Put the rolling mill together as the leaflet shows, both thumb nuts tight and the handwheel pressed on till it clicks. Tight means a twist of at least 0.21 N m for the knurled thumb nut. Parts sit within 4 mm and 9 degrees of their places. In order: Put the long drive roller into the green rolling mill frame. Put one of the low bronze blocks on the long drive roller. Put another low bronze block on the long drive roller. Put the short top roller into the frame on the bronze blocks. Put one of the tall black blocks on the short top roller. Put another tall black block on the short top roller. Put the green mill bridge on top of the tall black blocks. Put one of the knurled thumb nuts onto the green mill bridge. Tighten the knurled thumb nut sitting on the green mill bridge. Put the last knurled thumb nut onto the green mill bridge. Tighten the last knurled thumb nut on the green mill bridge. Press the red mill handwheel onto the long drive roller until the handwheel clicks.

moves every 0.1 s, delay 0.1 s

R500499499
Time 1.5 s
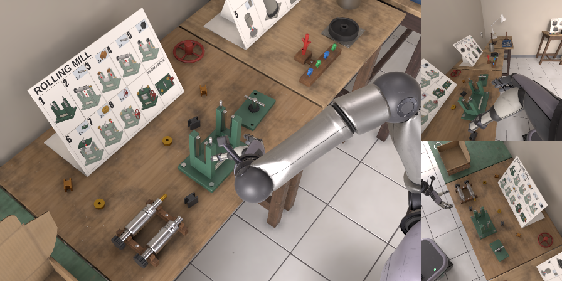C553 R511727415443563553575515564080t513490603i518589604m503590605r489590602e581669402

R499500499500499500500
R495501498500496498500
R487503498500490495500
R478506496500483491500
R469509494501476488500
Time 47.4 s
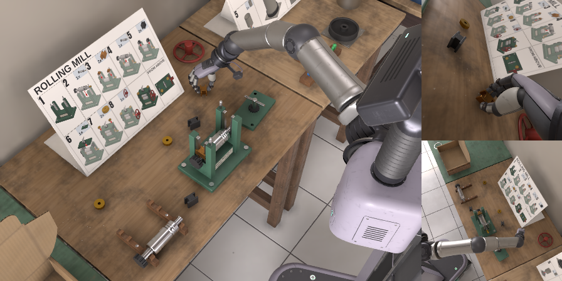C553 R494804528500600500401500489019t512526605i519558606m503557606r489570602e557717488

Rt502516496m500493499
Rt502520494m500492498
Rt501520494
Rt500520494
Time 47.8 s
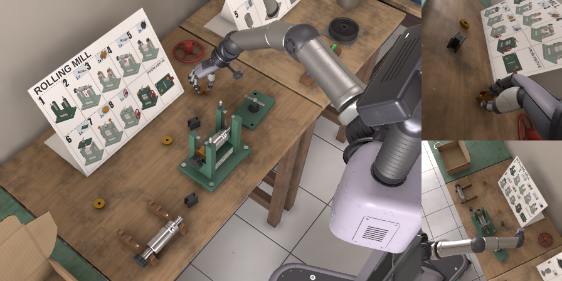C553 R494803528500600500401500489016t512528606i518556607m503556607r489570602e557717488

hold
Rt499520493
hold
R500498499
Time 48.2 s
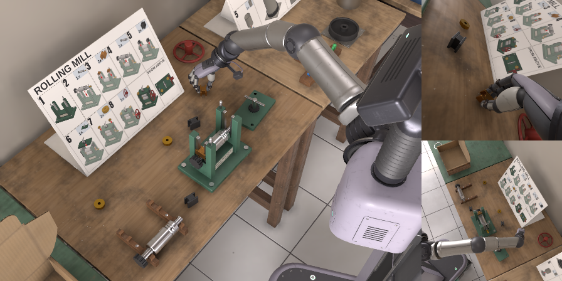C553 R494803528500600500401500489015t512529606i518557607m502556607r489570602e557717488

R500488499500501500500
R502476498500505500500
R509466491500516503500e517455496
R519461483500527506500
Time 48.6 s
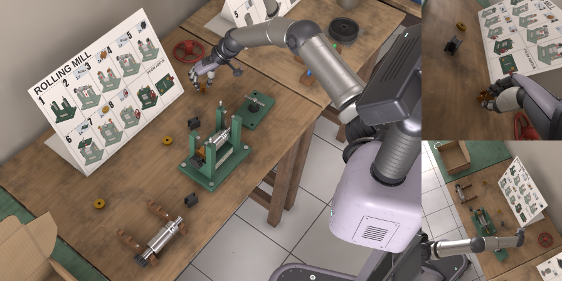C553 R495799528500600500400500493015t511529606i518557607m502557607r489570602e557713488

R528462475501535508500
R534465471501538509500
R535468466501538508500e586484508
R532469463502537508500e566487499
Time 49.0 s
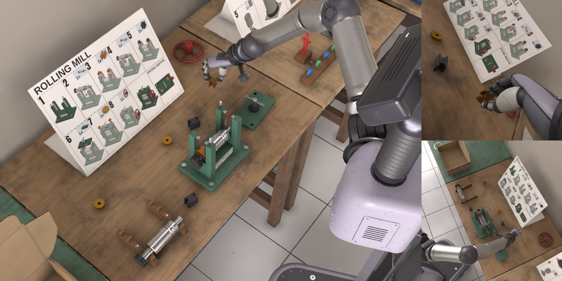C553 R504786521490599503407489535015t511529606i518557607m502557607r489570602e576695488

R526467461503538507500e529472483
R521465462504539505500e498457471
R515465461502540503500e480454465
R511466461501540501500e473459463
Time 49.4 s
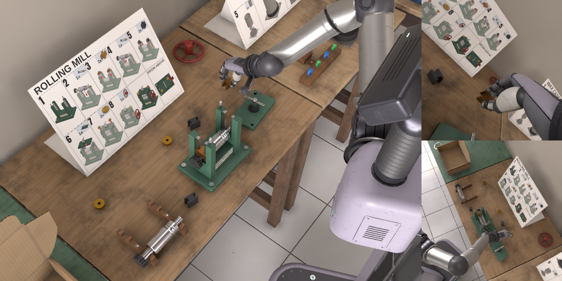C553 R515773506486598513439481577015t511529606i518557607m502557607r489570602e590683482

R505467460498540499500e468466463
R499467459496539497500e467473464
R493469457493539496500e467480468
R489471457491538497500e468487473
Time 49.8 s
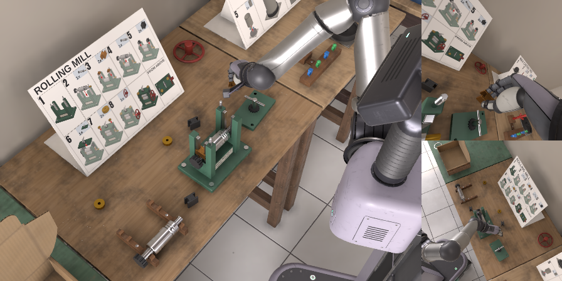C553 R517763495493599515477484596015t510529606i518557607m502557607r489570602e583674472

R488476458491538498500e468493478
R487483461491538500500e467498482
R488493466492539501500
R489503472493538501500
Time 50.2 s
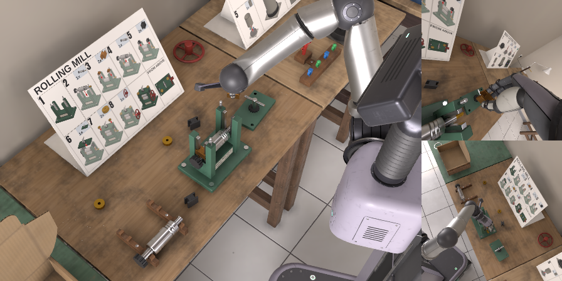C553 R514755480500600506523494597015t510529606i518557607m502557607r489570602e572670463

R492513480495534501500
R495519487497528501500
R498515494499517501500
hold
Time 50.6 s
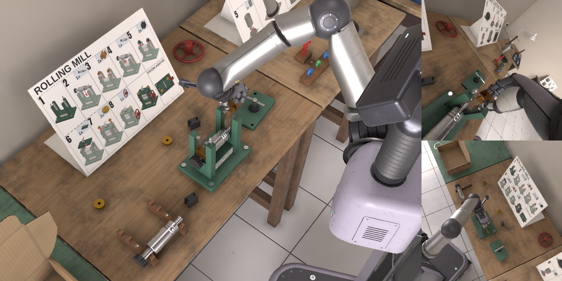C553 R512760474501600500560499580015t510529606i518557607m502557607r489570602e561674460

hold
hold
R499503498501500499500
R498507497502500499500
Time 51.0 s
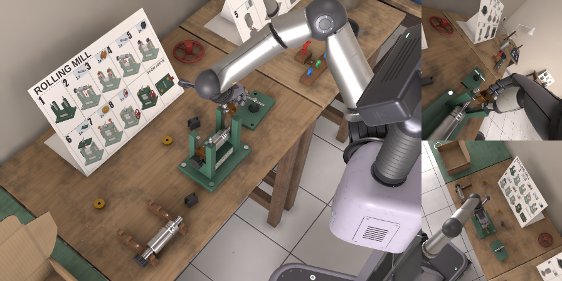C553 R512761474500600500562499578015t510529606i518557607m502557607r489570602e558675460

R498509497502500499500
R499510498
R500511499
R501514499
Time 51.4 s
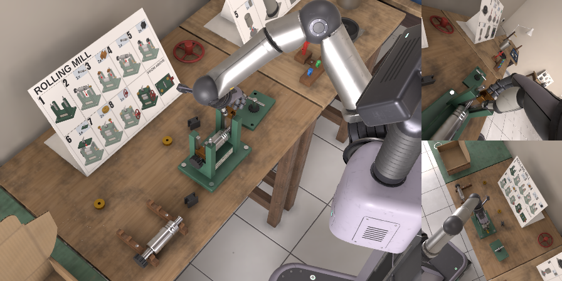C553 R511765473501600502562498578015t510529606i518557607m502557607r489570602e555677460

R500520499
R500525499
R500527499
R500526499
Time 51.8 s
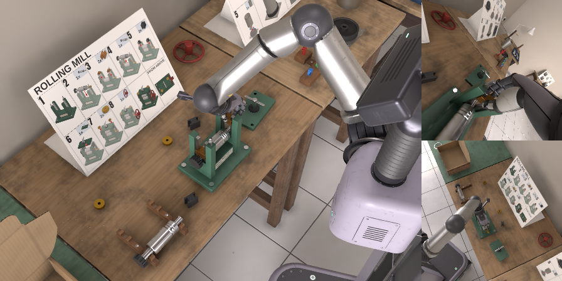C553 R511772473501600502562498578015t510529606i518557607m502557607r489570602e553679460

R501520499
R501514499
hold
hold
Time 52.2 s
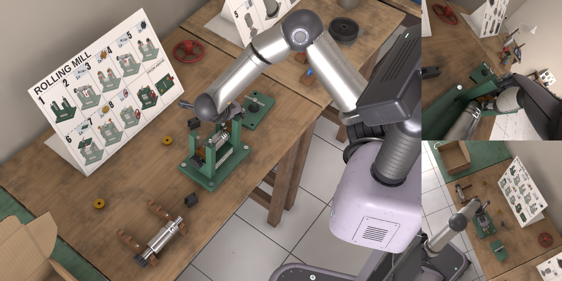C553 R511780473501600502562498578015t510529606i518557607m502557607r489570602e548683461

hold
Rt503492500i500506500m500507500
Rt507488500i500507500
Rt510488500i500507500
R500500499t504487499i500505500m500506500
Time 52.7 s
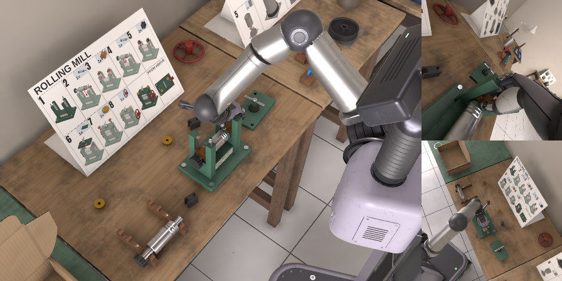C553 R511779473501600502562498578028t515522606i518563607m502563607r489570602e548683461

Rt497492499i500502499m501502499
Rt494497499i500502499
Rt495501499i500501499
Rt498502500i500500499m501500499
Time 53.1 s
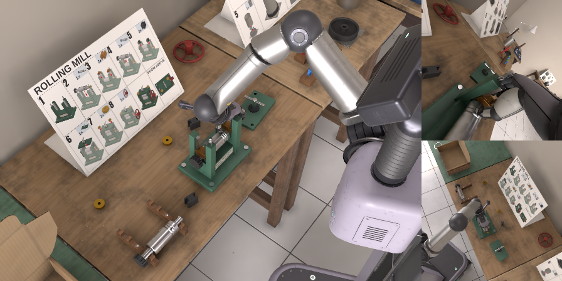C553 R511780473501600502562498578040t515513605i518566606m503565606r489570602e548683461

hold
hold
R500487498t500495500i500503500m500504500r500499500
R500474498t500493500i500505500m500505500r500501500e511487495
R500458497
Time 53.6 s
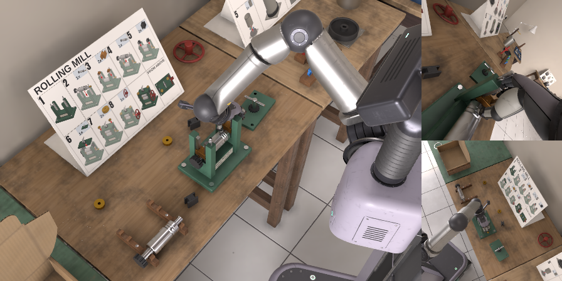C553 R511778473501600502562497578042t513513605i518567605m504567606r489570602e550682460

R500449497501500500500
R500441497501497499500
R497440496502491498500
R487452487503481497500
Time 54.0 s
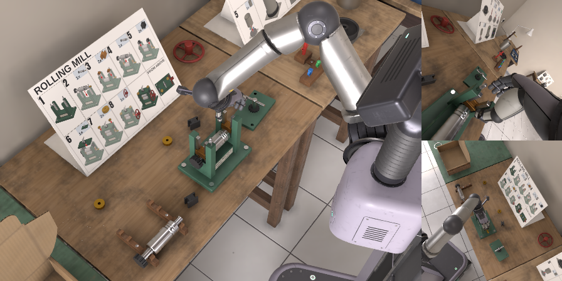C553 R511762473501600503562497579049t513508605i518570605m504570605r489571602e556676459

R475470475505473496500
R462492462506468496500
R454509455507468496500
R452521452507469497500e463512465
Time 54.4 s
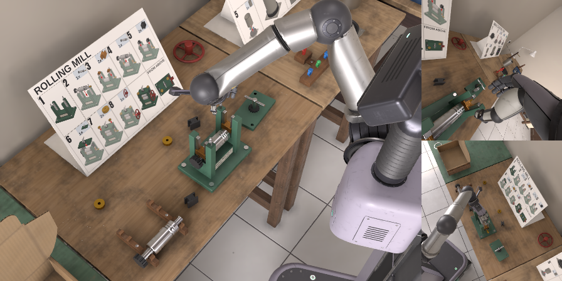C553 R504749466504600509537491593049t513508605i518570605m504570605r489571602e558671453

R453525450506470498500e464515464
R457527447506470499500
R462527444506469500500
R467528442506469500500
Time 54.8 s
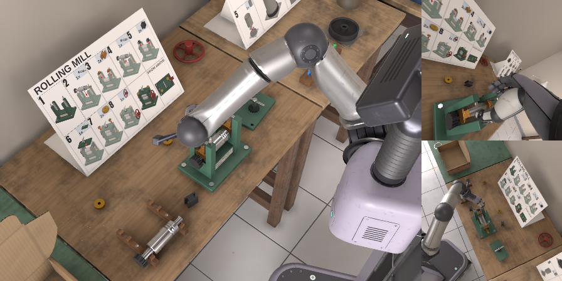C553 R487757448502598518499482598049t513508605i518570605m504570605r489571602e545677440

R473528439506469501500
R479528437506470501500
R485528435506470502500e482523476
R490528434506470503500e480529489
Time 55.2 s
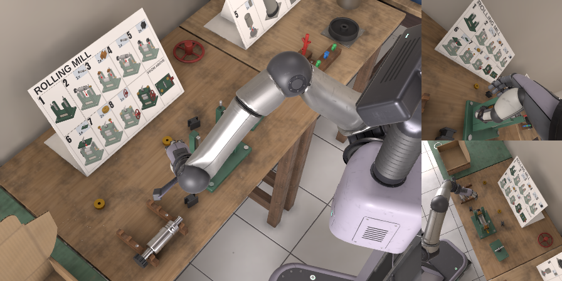C553 R476769424493596526459473587049t513508605i518570605m504570605r489571602e536685424

R494528434505470504500e479533494
R495528436505471504500e479536493
R495528440504471504500e481537493
R495527454503476504500e484535497
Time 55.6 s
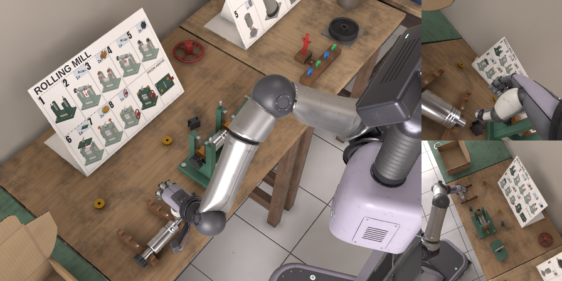C553 R474779401479594528432466565049t513508605i518570605m504570605r489571602e529698421

R496523470502481503500e488529500
R498514486502489502500e493518502
R499506494
hold
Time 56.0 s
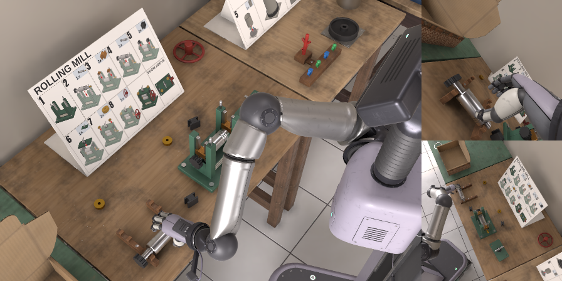C553 R472786391470592525421461548049t513508605i518570605m504570605r489571602e526705421

hold
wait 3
R501500501
hold
R500500501
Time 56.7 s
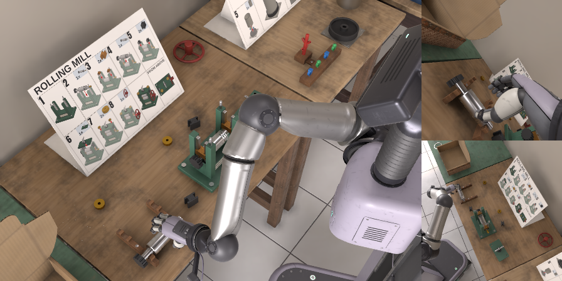C553 R472786390470592525421461548049t513508605i518570605m504570605r489571602e526705421

hold
hold
hold
R498509502499500501500e496512505
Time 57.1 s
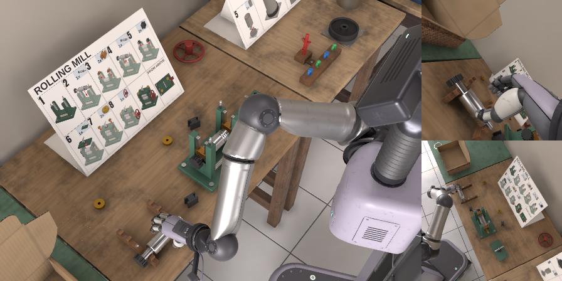C553 R472786391470592525421461548049t513508605i518570605m504570605r489571602e526706421

R494518505e493522509
R492526508e493525508
R491527508e495522504
R492525507e495525504
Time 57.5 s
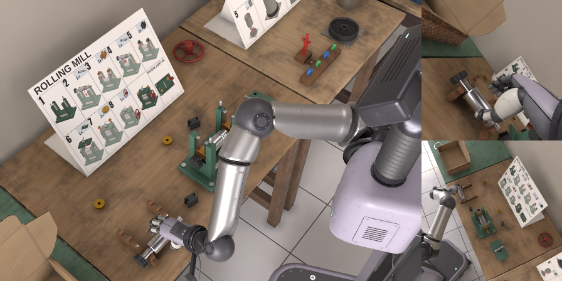C553 R470793393470592524421461548049t513508605i518570605m504570605r489571602e524711423

R494521505e496524508
R496513504e497518506
hold
hold
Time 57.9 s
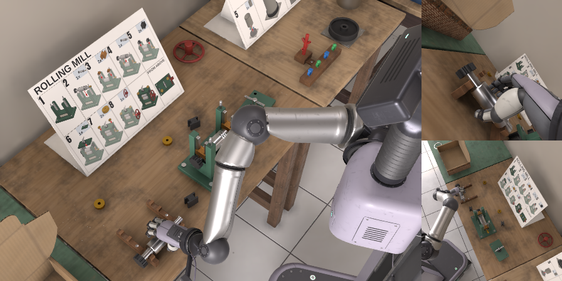C553 R467800394470592524421461548049t513508605i518570605m504570605r489571602e522719425

hold
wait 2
Rt500505500i500495500m500495500r500495500
hold
Rt500505500i500495500m500495500r500495500
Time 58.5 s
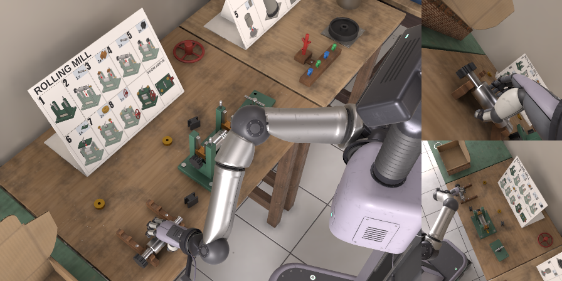C553 R467800394469592524421461548048t513509605i518569605m504569606r489570602e522720425

Rt500504500i500495500m500495500r500495500
Rt500504500i500495500m500495500r500495500
Rt500504500i500498500m500495500r500495500
Rt500504500i499500500m500494500r500494500
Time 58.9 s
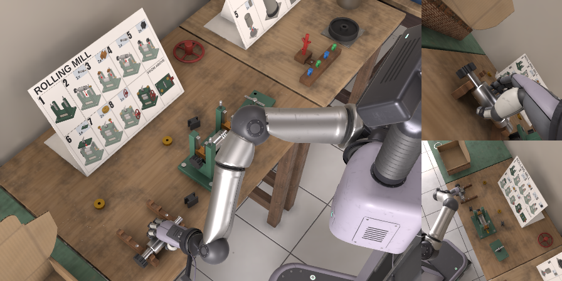C553 R467800394469592524421461548036t513515605i518564606m504563606r489563602e522720425

Rt500505500m500500499r500494500
Rt500507499i500495499m500497499
Rt501522494i500486497m500492497r500496499
Rt503535486i500479494m500487496r501493498
Rt504538482i499477493m500486495r501492497
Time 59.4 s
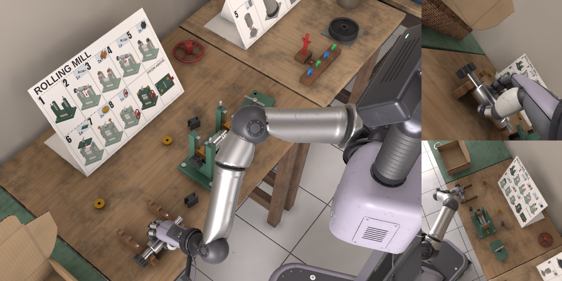C553 R467800394469592524421461548030t513518605i518562605m503561605r489559603e522720425

Rt504538482i499476492m500485495
hold
R501494500r500493498
R501484500
R500470502
R499454507
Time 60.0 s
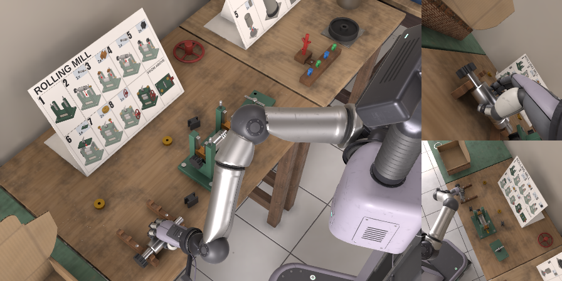C553 R468799394470592524421462548029t514518605i517561605m503559605r489557602e522719426

R498441516
R496436526t501540482i500478493m501488496r501496499
R494435535
R493436539
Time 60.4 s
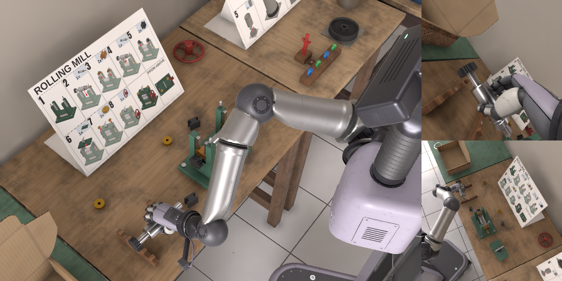C553 R466779401469592524421461548029t515518605i517560605m503558605r489556602e527702436

R493436539e524468538
R494437536500501500500e526472535
R495444530t500540481m501488495e523477527
R497454521e519482517
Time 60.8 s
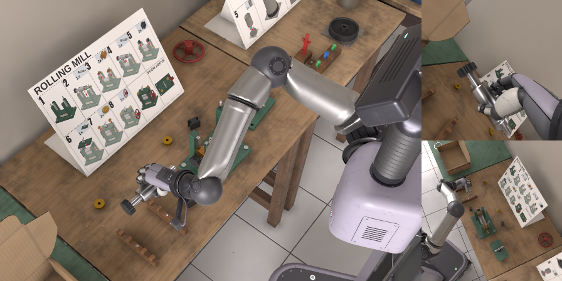C553 R463760413470592524421462548029t515518605i517560605m503558606r490556602e534694447

R499468511e512488510
R500482504e506494504
Re502497500
hold
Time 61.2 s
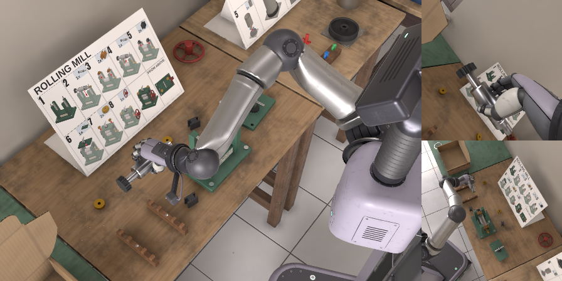C553 R462748419470592524421462549029t514518605i517560605m503559606r490557602e539689452

hold
hold
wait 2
R503496497
hold
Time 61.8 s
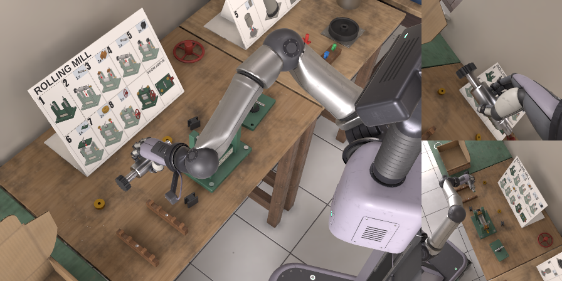C553 R461748419470592524422461549029t514518605i517560605m503559606r490557602e539688452

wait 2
R502496499
hold
Rt500540482
B499493500
B497480500
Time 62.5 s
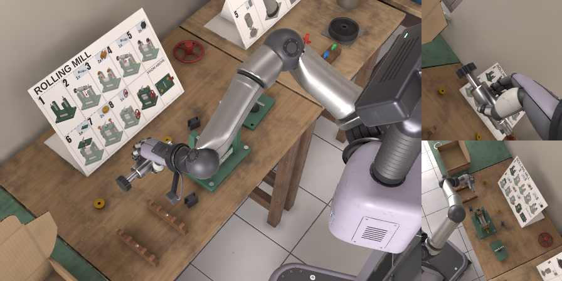C553 R462748419470592524422461549029t514518605i517560605m503559606r490557602e539688452

B494465501
B492454501
B490445501
B489441501
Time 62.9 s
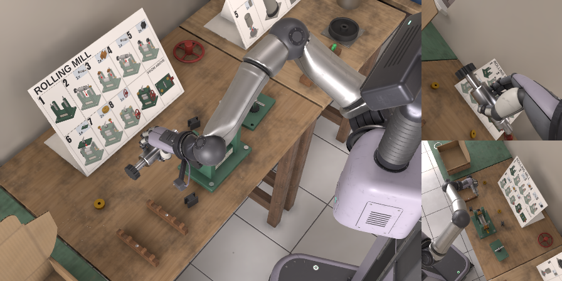C553 R467748430470592524421461548029t513518605i517560605m503559606r490557602e544688464

B489440501
B490443501
B491449501
B493459501
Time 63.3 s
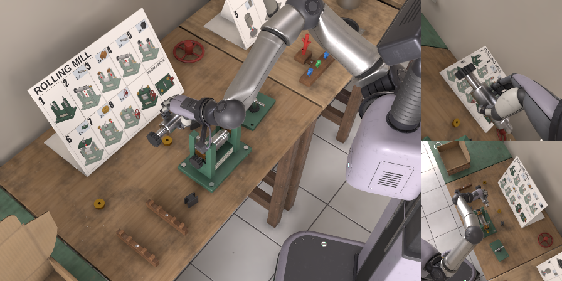C553 R477748454470592524421461548029t512518605i517560605m503559606r490557602e554688487

B495471500
B498486500
hold
hold
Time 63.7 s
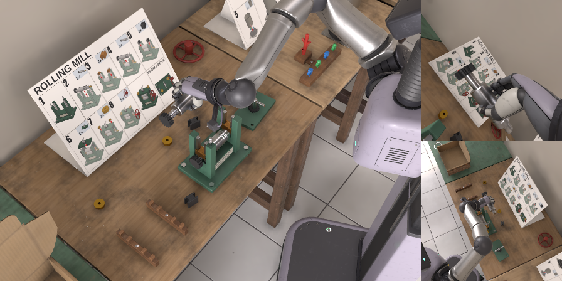C553 R483748467470592524421462548029t512518605i517560605m503559606r490558602e559688499

hold
Rt503540481i500479493r500495499
hold
hold
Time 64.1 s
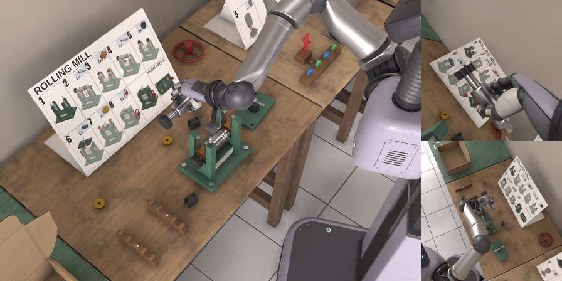C553 R482748465470592524421461548029t512518605i518560605m503559606r490558602e559688498

hold
hold
hold
R514499495
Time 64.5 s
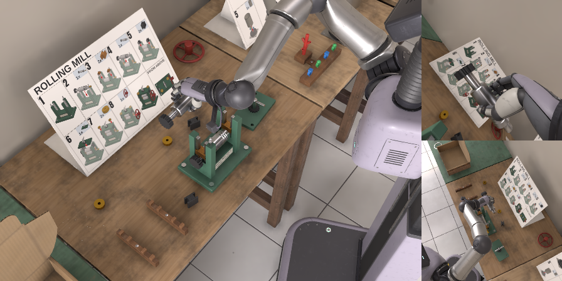C553 R482748466470592524421461548029t512517605i519560605m503559606r489558602e559688498

R527503491
R542513486
R549522484
R543526487t504540481m501487495r500494498
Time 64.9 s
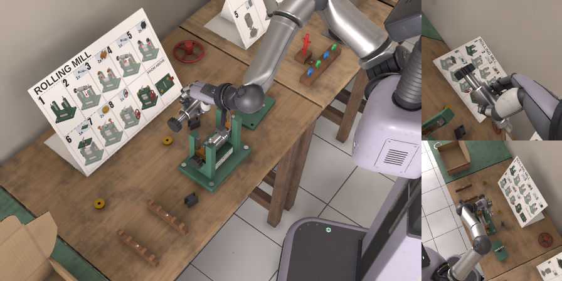C553 R490751463469592524421461548029t512518605i519560605m503559606r489558602e560687499

R529524491
R515515495
hold
hold
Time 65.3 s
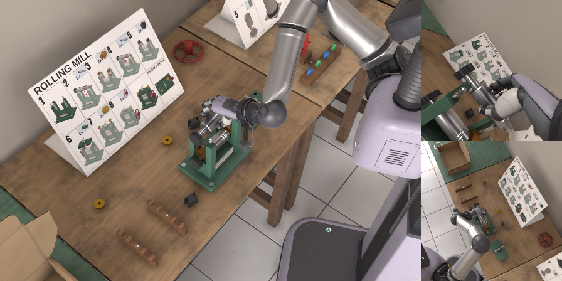C553 R501760460469592524421461548029t512517605i519559605m504559606r489558602e559688497

hold
R501503498500502500500
R501509498500504500500
R501514498t505540481
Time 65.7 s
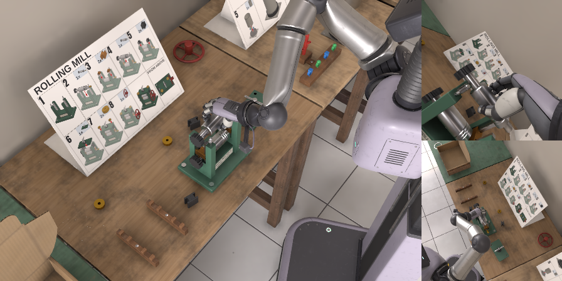C553 R502762460470592524422461549029t512517605i519560605m504559606r489558602e558688497

R501515498501503500500
R501517499e490514496
R501519499e490515497
R502521499e490515497
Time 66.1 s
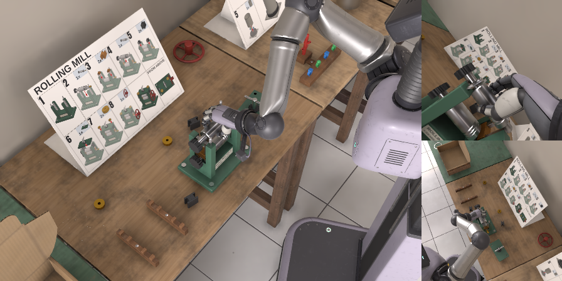C553 R501769460471592526424461551029t513518605i519560605m504559606r489558602e555692494

R502520499e491513495
R502515498e494509496
R502511498
R502505499
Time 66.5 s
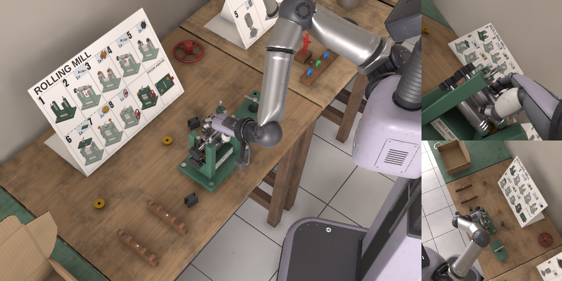C553 R501777460471592526424461551029t513517605i519560605m504559606r489558602e551698492

hold
hold
R501501499t503531489i498484496m500490497r501496499
Rt501511498i499494499m500497499r500499500
Rt500499500i500501500m500501500r500501500
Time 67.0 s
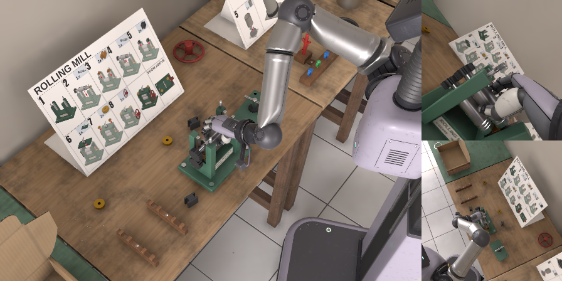C553 R501778460471592526424461551029t513518605i518560605m504559606r489558602e551699492

Rt500498500i501502500m500502500r500502500
Rt500497500i501503500m500503500r500503500
Rt500496500i500503500m500503500r500504500
Rt500492499i500508499m500508499r500508500
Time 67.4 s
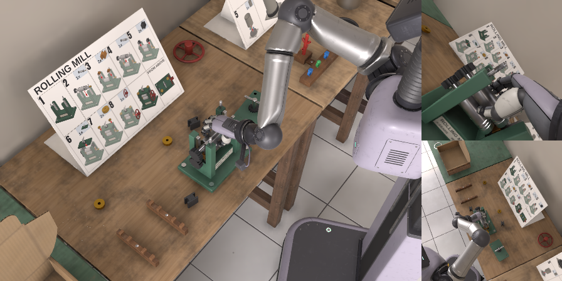C553 R501778460471592526424461551036t513515605i519564606m504563606r489561602e551699492

Rt500495500i499506500m499505500
Rt500498500i499502500m499503500
Rt500501500m499500500
hold
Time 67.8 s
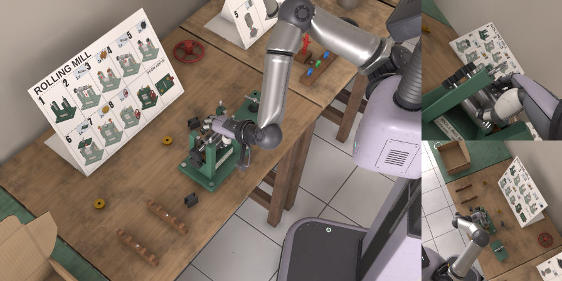C553 R501778460471592526424461551046t513510605i518569605m503568606r489568602e551699492

Ri500499500
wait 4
R500500500
hold
hold
hold
R503489497t500498500i500503500m500503500r500503500
R506477494500499500500
R506460494500497500500
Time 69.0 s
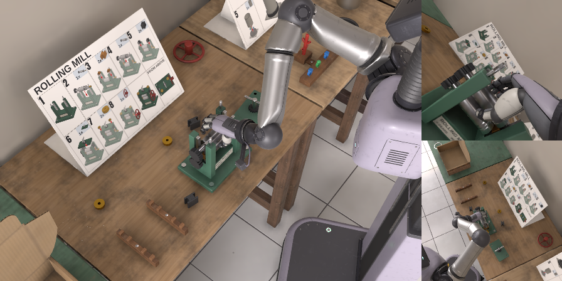C553 R502776460471592526424461551047t513510604i518569605m503569606r489570602e551698492

R504448497500494499500
R501444500501484497500
R498449505502473495500
R492464514504465494500
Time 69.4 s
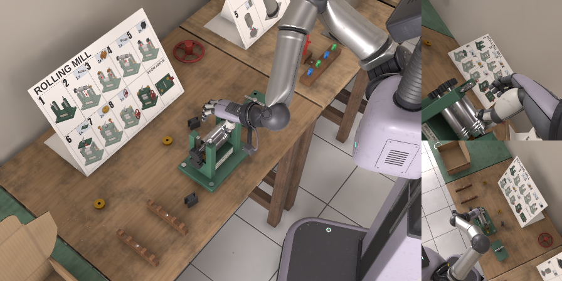C553 R503759459470593523417463541049t513509604i518571605m503571606r489571602e559688497

R485479523505462495500e540502556
R478494531506461496500e535515555
R475503536506461497500
R477508540507461498500
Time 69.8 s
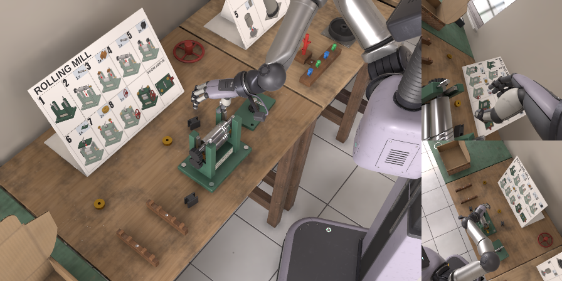C553 R497752467467593514406467497049t513509604i518571605m503571606r489571602e572686516

R482510540507461498500
R491511538507462498500
R498510535507464499500
R506507536508465500500e499458458
